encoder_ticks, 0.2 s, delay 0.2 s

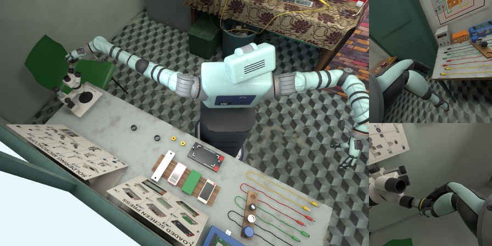R joints -42 56 120 35 102 -58 -67, -167 -917 276, -1 -75 -66, 56 -55 62, 25, tips 14 23 107, 18 61 107, 4 60 108. L joints -28 81 56 119 117 -76 49, 403 434 229, 5 -31 -95, -99 -10 -2, 81, tips 13 10 103, 18 -89 104, 3 -90 105. Torso joints 169. Base. Camera 711 -192 1159, -46 -6 -89, -2 100 -5
1567,2686,3414,2443,3205,1386,1282,25,14,23,107,18,61,107,4,60,108,1729,2965,2684,3402,3374,1186,2601,81,13,10,103,18,-89,104,3,-90,105,169,0,0,2048

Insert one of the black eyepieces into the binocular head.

1572,2678,3407,2461,3201,1387,1293,10,15,51,98,17,48,104,4,47,103,1729,2965,2684,3402,3374,1186,2600,81,13,10,103,18,-89,104,3,-90,105,169,0,0,2048
